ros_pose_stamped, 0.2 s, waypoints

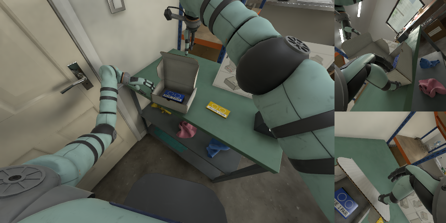R 654 44 260, -14 1 -99, 99 -9 -14, 50, tips 12 8 104, 18 71 105, 3 72 105. L 553 227 71, 11 -44 -89, -21 87 -45, 40, tips 13 -13 104, 18 -65 105, 3 -66 105. Base. Camera 139 18 500, 57 15 -81, 21 -98 -3
right_pose: {position: {x: 0.6538, y: 0.0445, z: 0.2600}, orientation: {x: -0.737, y: -0.672, z: 0.047, w: 0.050}}
right_gripper: {position: 0.0504}
right_thumb: {thumb_x: 0.0124, thumb_y: 0.0084, thumb_z: 0.1043}
right_index: {index_x: 0.0180, index_y: 0.0708, index_z: 0.1053}
right_middle: {middle_x: 0.0030, middle_y: 0.0719, middle_z: 0.1052}
left_pose: {position: {x: 0.5532, y: 0.2268, z: 0.0710}, orientation: {x: -0.115, y: 0.966, z: -0.230, w: 0.030}}
left_gripper: {position: 0.0401}
left_thumb: {thumb_x: 0.0126, thumb_y: -0.0130, thumb_z: 0.1044}
left_index: {index_x: 0.0179, index_y: -0.0652, index_z: 0.1049}
left_middle: {middle_x: 0.0033, middle_y: -0.0662, middle_z: 0.1054}
base: {forward: 0.0000, left: 0.0000, turn_left: 0.000}

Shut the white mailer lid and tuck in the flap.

right_pose: {position: {x: 0.6445, y: 0.0492, z: 0.2498}, orientation: {x: -0.736, y: -0.671, z: 0.063, w: 0.068}}
right_gripper: {position: 0.0497}
right_index: {index_x: 0.0180, index_y: 0.0705, index_z: 0.1053}
right_middle: {middle_x: 0.0030, middle_y: 0.0716, middle_z: 0.1052}
left_pose: {position: {x: 0.5535, y: 0.2269, z: 0.0630}, orientation: {x: -0.116, y: 0.968, z: -0.221, w: 0.024}}
left_gripper: {position: 0.0254}
left_thumb: {thumb_x: 0.0125, thumb_y: -0.0130, thumb_z: 0.1044}
left_index: {index_x: 0.0176, index_y: -0.0651, index_z: 0.1053}
left_middle: {middle_x: 0.0035, middle_y: -0.0566, middle_z: 0.1051}
